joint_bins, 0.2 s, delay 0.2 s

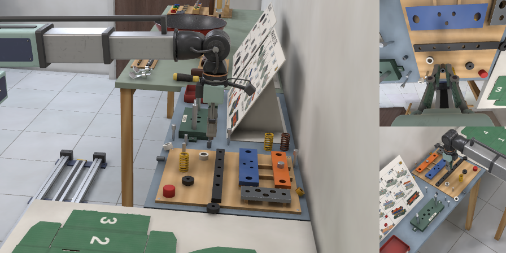R joints 1 94 144 144 0 -94 -1, 796 -19 919, 0 -1 -100, -1 -100 1, 13. Torso joints 609. Camera 813 -1337 1487, -5 92 -39, 100 7 4

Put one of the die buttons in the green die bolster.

115 127 129 129 128 129 141 1 128
